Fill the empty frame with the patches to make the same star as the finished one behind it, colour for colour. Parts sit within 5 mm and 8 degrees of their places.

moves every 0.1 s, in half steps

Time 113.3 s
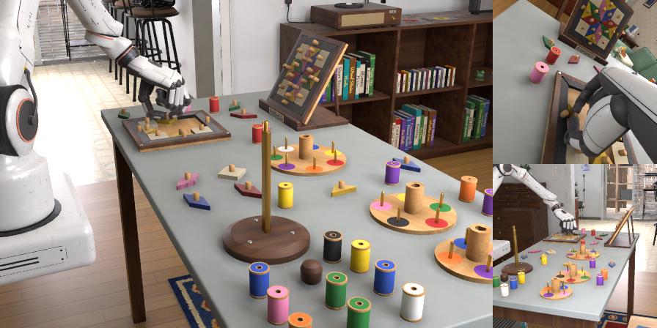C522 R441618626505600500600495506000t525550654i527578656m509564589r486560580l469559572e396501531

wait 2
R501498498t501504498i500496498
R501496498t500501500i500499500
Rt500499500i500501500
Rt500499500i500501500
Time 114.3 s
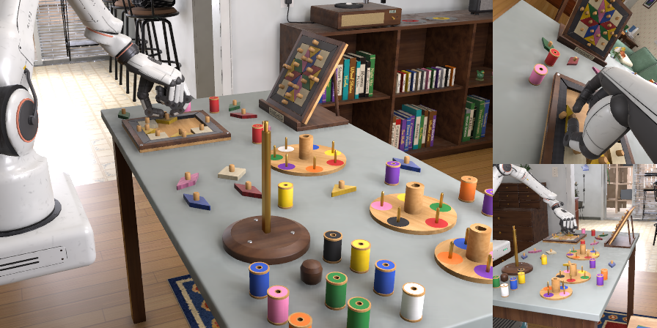C522 R442615626505600500600495506007t524545654i526585656m509563590r486560581l469559573e396500530

R514444482500498500500t500495500m500497510r500498508l500498505
R526438468500496500500t500498500i499504500m499498510r500499506l501497508
R539454451500492500500m499500508r500500504
R550480441500490500500t500501500m500501506r500500503l501500504
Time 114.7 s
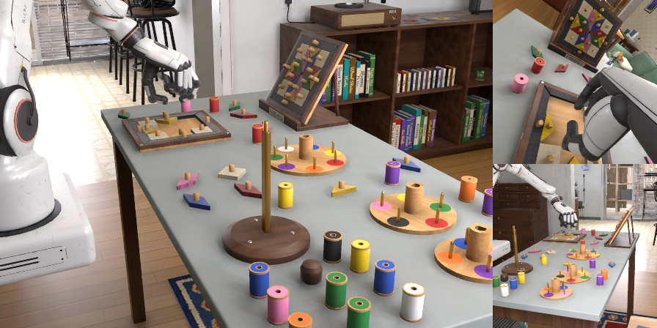C522 R448605618505600501599495510013t524542654i525591656m509561603r486557588l469556582e397494520

R561494430500488500500m500501503r500500503l501500503
R567498421500488500500m500501502r500500503
R570498418500488500500r500500503
R571498417498488499500r500500503l500499501
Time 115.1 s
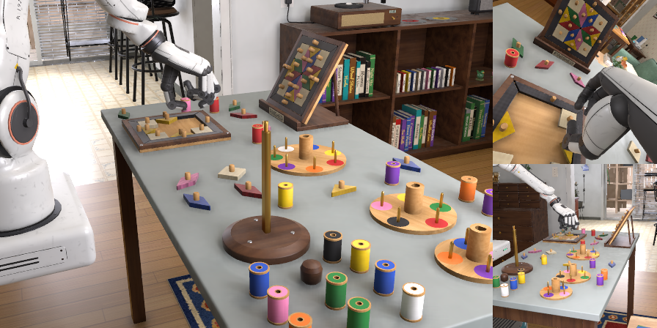C522 R463605602504600501598495520013t524542654i524591656m509562605r486557592l470556584e401488507

R570498418498488499500
R569498420501486498500
R570498418501486498500
R569498416501488498500
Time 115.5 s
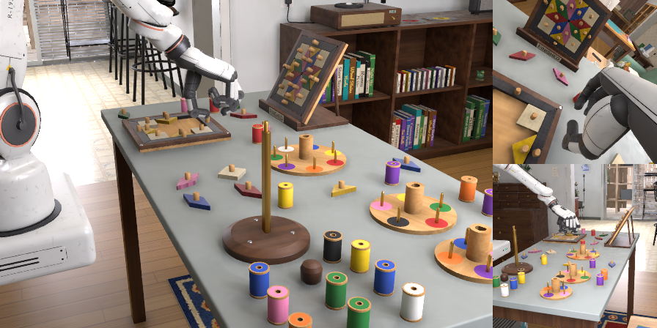C522 R479605584504600502595495530013t524542654i524591656m509562605r486557593l469555585e402484496

R570498418499488497500
R569498420499488497500
R570496418500488500500
R567496420500488500500
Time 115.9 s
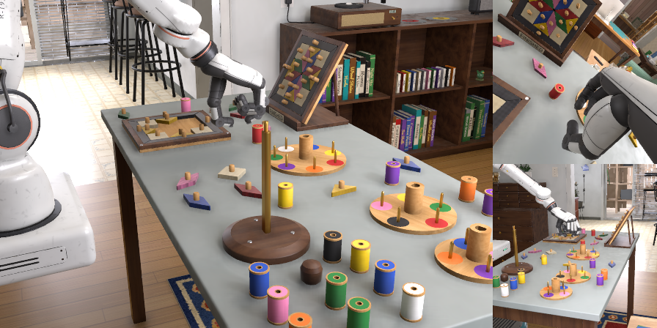C522 R492605569504600502592495539013t524542654i524591656m509562605r486557593l469555585e403483488

R560496432501490498500
R549498444499492497500
R542498450499492497500
R539496453498492499500
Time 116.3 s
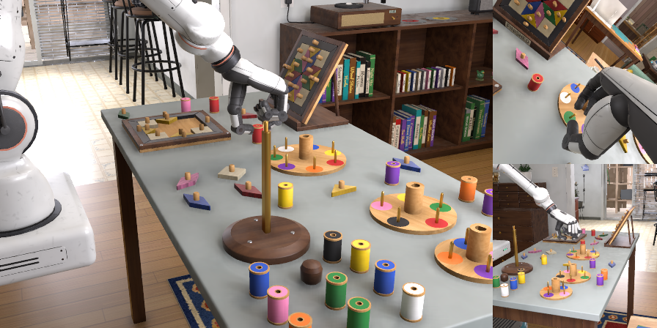C522 R505605555505600503589495546013t524542654i524591656m509562605r486557593l469555585e405483486

R535496456500494500500
R534496460500494500500
R534498460501494498500
R534498460501494498500
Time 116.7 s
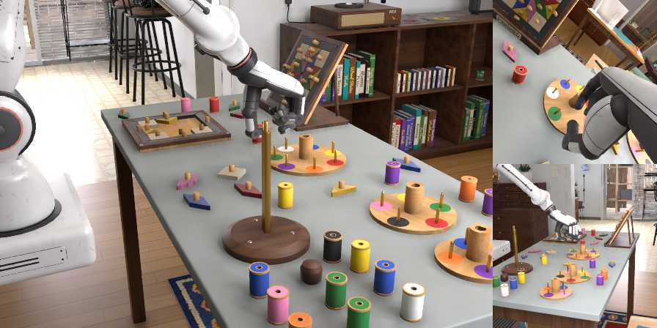C522 R512605547505600503587494550013t524542654i524591656m509562605r486557593l469555585e408483484

R534500458498492499500
R535498456498492499500
R535498456500492500500
R545498447501492498500
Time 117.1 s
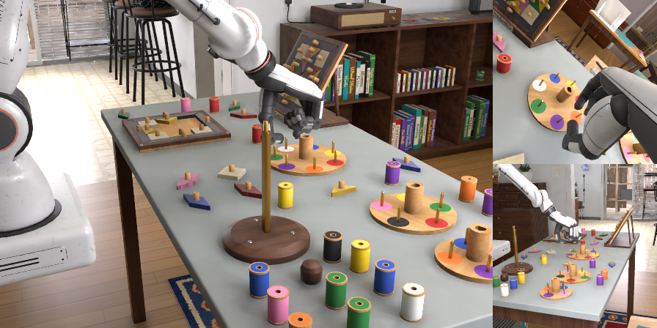C522 R521604538504600503584495555013t524542654i524591656m509562605r486557593l469555585e412484483

R560500432501488498500
R567500421500486500500
R570498418500486500500
R567500421500488500500
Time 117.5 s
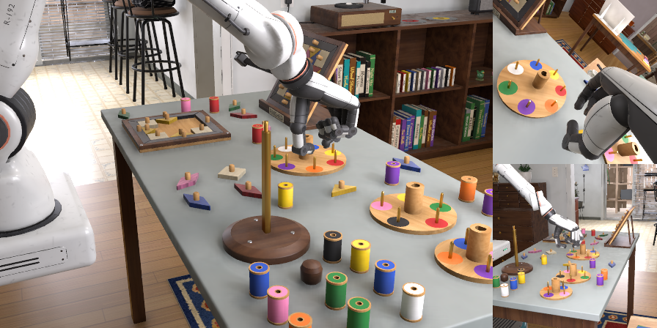C522 R536605521504600503578495563013t524542654i524591656m509562605r486557593l469555585e422487481

R558504431500490500500
R546518445499492497500
R530536463499494497500
R518542477
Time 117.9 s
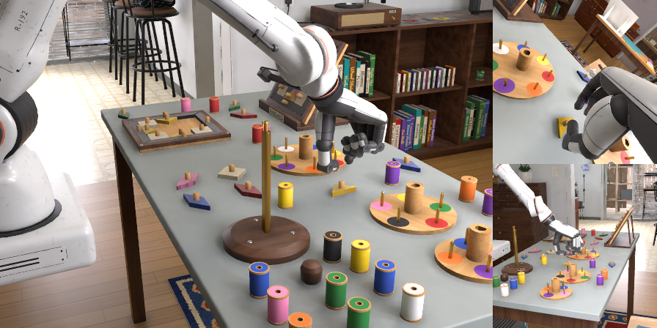C522 R545611510503600504574495567013t524542654i524591656m509562605r486557593l469555585e433492477

R506532490
R499518497
hold
hold
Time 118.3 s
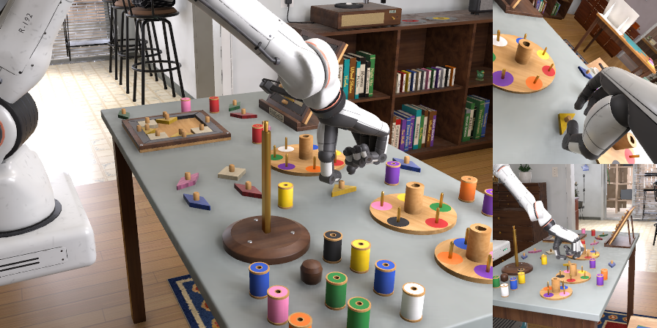C522 R545614510504600503574495567013t524542654i524591656m509562605r486557593l469555585e436494477

R498498499500498500500
hold
hold
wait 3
R497496501
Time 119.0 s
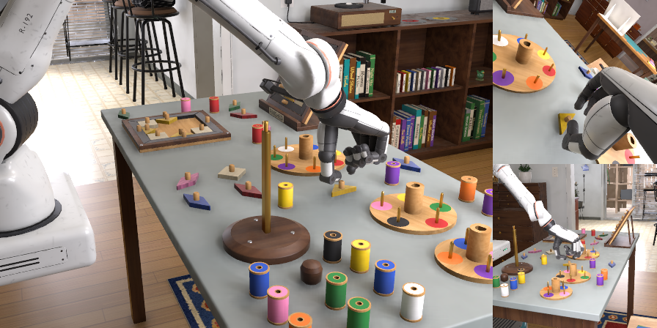C522 R545614510504600503574495568013t524542654i524591656m509562605r486557593l469555585e436494477

hold
hold
R498500499
R498510499t500504500i501495500
R496518500
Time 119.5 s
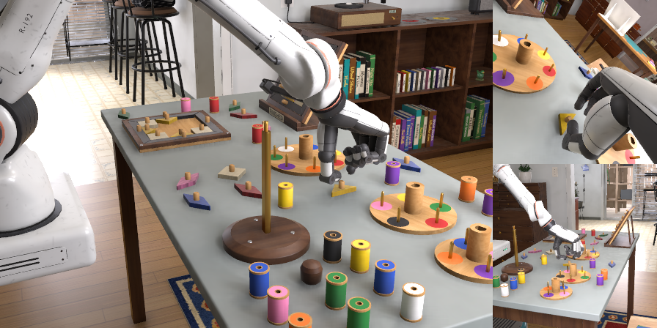C522 R545615510504600503574495568012t524543654i525591656m509562605r486557593l469555585e436494477

R496522500t500504500
R498518499t500503500i500495500
R498514499i500495500
R498508499t500502500i500495500
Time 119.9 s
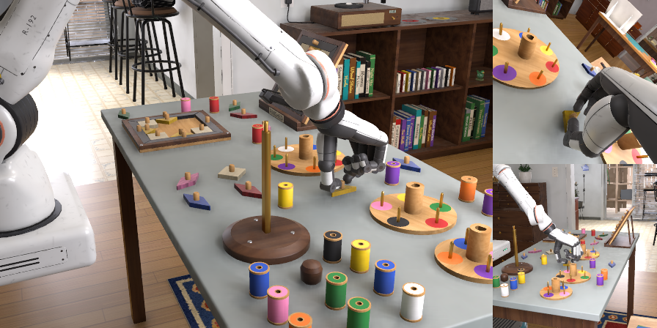C522 R545619510504600503574495568004t525548654i525584657m509562605r486557593l469555585e438495477

Rt500503500i501495500
Rt500503500i501495500
Rt500504500i501495500
Rt500499500i500499500
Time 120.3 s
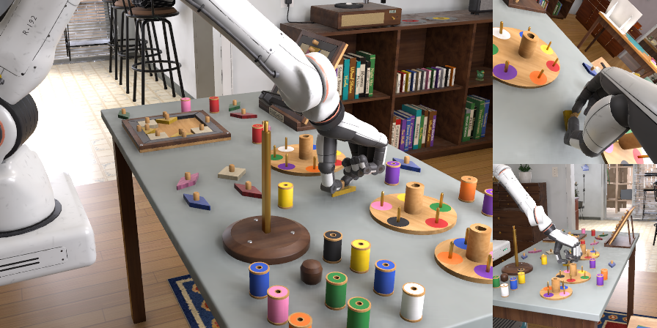C522 R545620510504600503574495568000t524550655i526580657m509562605r486557593l469555585e439495477

Rt500502498i500498498m500500499r500500499l501500499
Rt500504498i500496497m500499495r500500496l501501496
R498496499t501506497i501495497
R494480504m500500495r500500496l501501496
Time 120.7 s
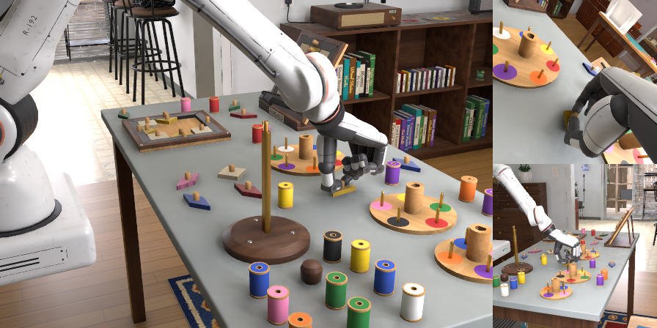C522 R545620510504600503574495568000t524550654i526579656m509561601r486557590l470556581e439495477

R485460509500496500500t501506498i501495498m500500495r500500496l501501496
R469442524500488500500r500500496
R453434537500482500500m500500496r500501496l500501497
R438446552500476500500m500500496r500501496l500501497
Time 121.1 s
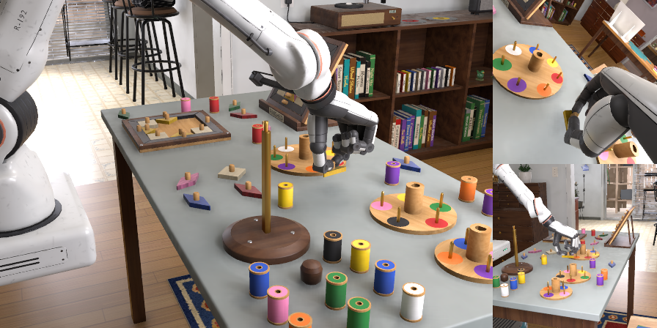C522 R539609515504600504568494573000t525551654i526579657m509562596r486557586l470557577e430490478

R429468564500470500500
R422488570499468502500i501494497m500500496r499501496l500501497
R420494573499466502500
R421498578501466503500m500501497r499501497l500501498
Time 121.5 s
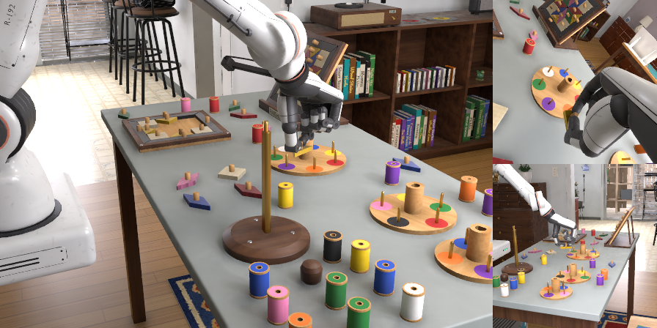C522 R523604529504600503550495586000t524551654i526579656m509562591r486559581l469558574e422487480

R422500580501466503500
R424500581501464503500m500502498r500502499l500501499
R427500583501464503500
R428500585503466503500
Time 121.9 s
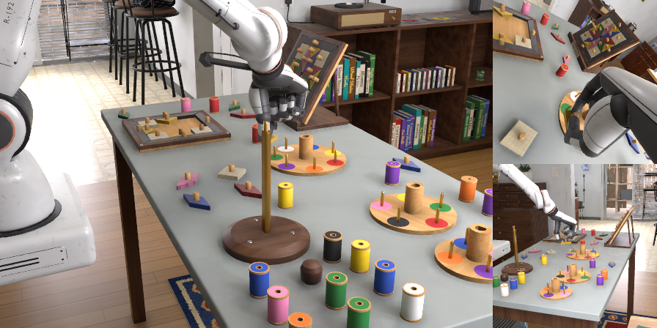C522 R507605547503600504526496596000t524551654i526579656m509564589r486560580l469560573e419486484

R431500584503466503500
R433500585502466501500
R436500588502466501500
R436498593501466503500
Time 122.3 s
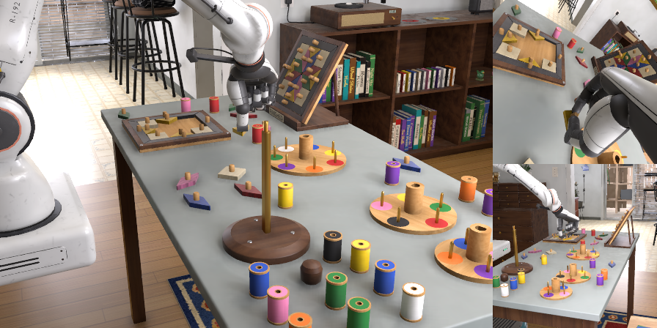C522 R493605566502600504501496600000t524551654i526579656m509564589r486560580l469560573e419487489

R440498590501466503500
R441500592504466502500
R443500593504466502500
R445500597503466503500
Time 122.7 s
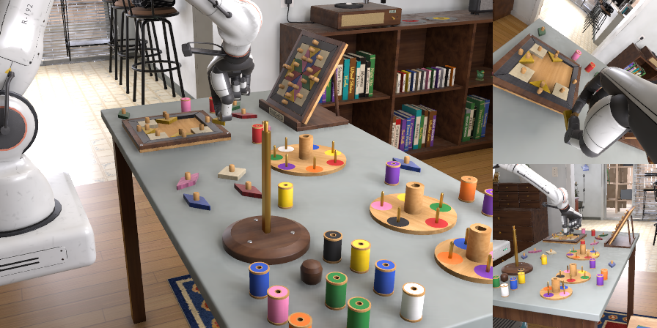C522 R480605586500600504476496597000t524551654i526579656m509564589r486560580l469560573e421490498

R449498594502466501500
R450498596502466501500
R453498593504468502500
R460500583504474502500
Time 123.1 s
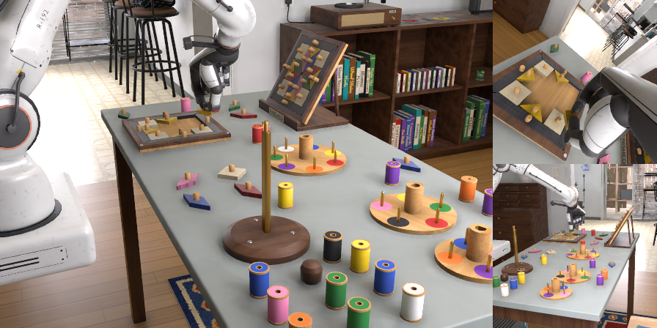C522 R469605606499600503453496588000t524551654i526579656m509564589r486560580l469560573e425496511

R468504567502478501500
R481518542502486501500
R491536522504492502500
R497536507
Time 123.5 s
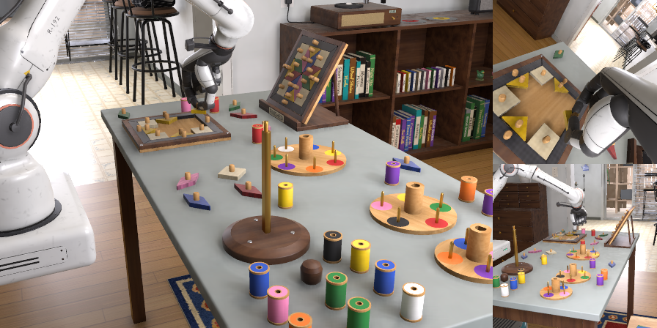C522 R465609617498600503442496582000t524551654i526579656m509564589r486560580l469560573e428503519

R497526501
R499512497
R499504497
hold
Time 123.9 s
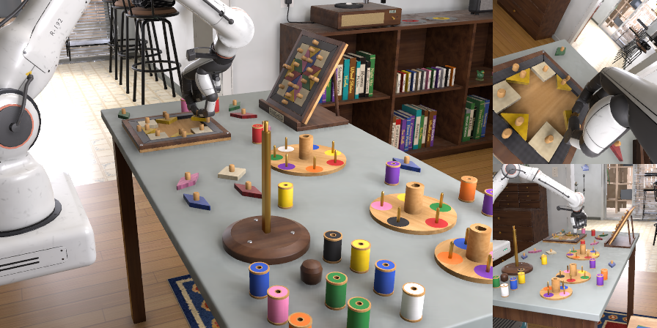C522 R464613617498600504442495582000t524551654i526579656m509564589r486560580l469560573e429504520

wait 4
R500498496
hold
hold
hold
R500500500
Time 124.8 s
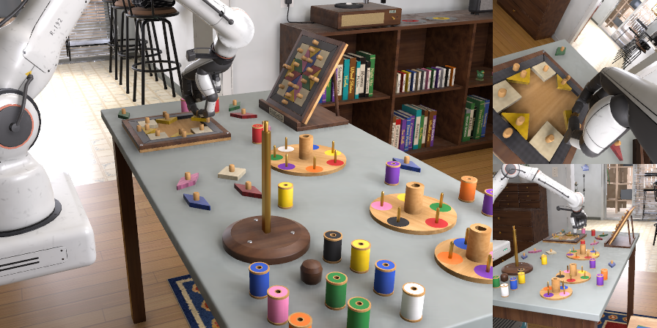C522 R465613617498600505442495582000t524551654i526579656m509564589r486560580l469560573e429504520

R498504499
R499508497
R499508497
R499508497
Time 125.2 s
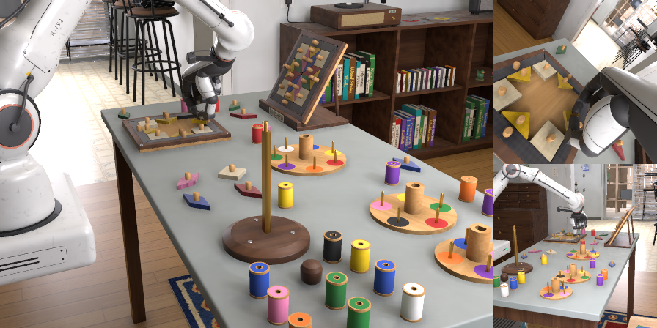C522 R465615617498600504442495582000t524551654i526579656m509564589r486560580l469560573e430504520

R498508499
R500508500
R502506501
R503506499
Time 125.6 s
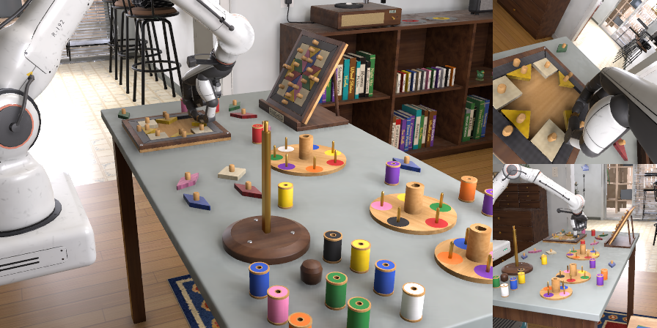C522 R465617618498600504442495582000t524551654i526579656m509564589r486560580l469560573e430505521

R501506498
R499504497
R499500497
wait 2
Rt500503499i500497499
R499498497t500499500i500499500
R499496497i500501500
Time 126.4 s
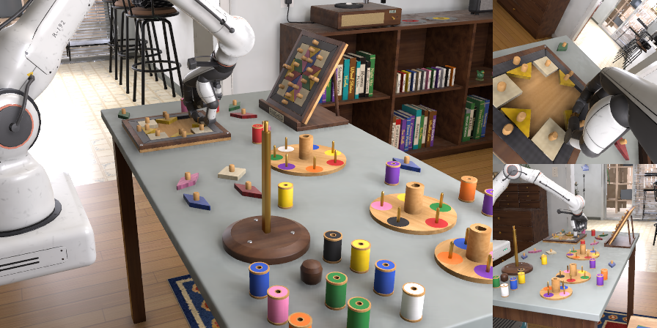C522 R465618618498600505442495582000t524550654i526579657m509564589r486560580l469560573e431506521

Rt500498500i500502500
Rt500498500i500503500
R501494498t500497500i500503500
R501480498t500492500i499510500m500499506r500499502l501497503
R499468497t500494500m500499508r500497509l500498504
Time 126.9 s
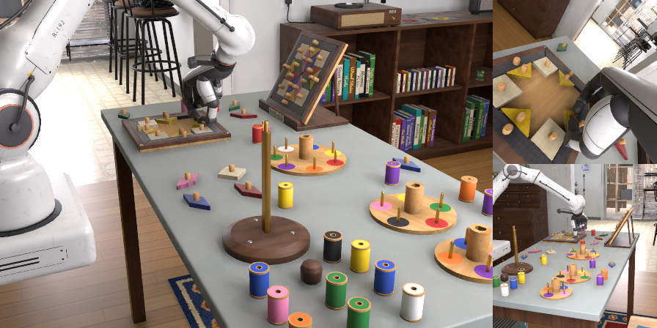C522 R465617618498600505442495582007t524546654i526584657m509564590r486560580l469559573e430505521

R499466491m500499508l501497508
R503474482i499502500m500500509r500499505l500499505
R512484460m500499508r500500503
R517494438m500499507r500500503l501500502
